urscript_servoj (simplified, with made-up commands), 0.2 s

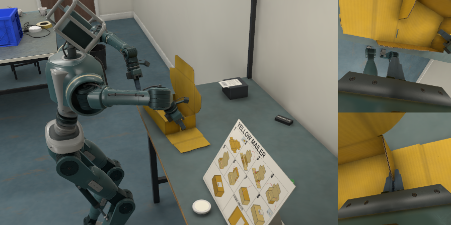R joints 99 39 -122 114 -124 57 85, 483 -156 28, 44 3 -90, 6 -100 0, 2. L joints 98 58 -102 132 -86 61 75, 344 122 120, 5 -39 -92, 5 -92 39, 0. Torso joints 370. Base. Camera -84 -1726 1090, 26 82 -51, 94 -33 -4
right: servoj([1.7236, 0.6859, -2.1350, 1.9883, -2.1676, 0.9957, 1.4905])
right: rq_move(249)
left: servoj([1.7077, 1.0157, -1.7782, 2.2969, -1.4976, 1.0600, 1.3122])
left: rq_move(255)
set_torso([0.370])
set_base([0.000, 0.000, 0.0000])

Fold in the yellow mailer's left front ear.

right: servoj([1.7038, 0.6836, -2.1412, 1.9847, -2.2199, 0.9910, 1.5252])
right: rq_move(255)
left: servoj([1.6362, 1.0189, -1.8137, 2.3208, -1.5209, 1.0374, 1.3320])
set_torso([0.369])
set_base([0.000, 0.000, 0.0005])
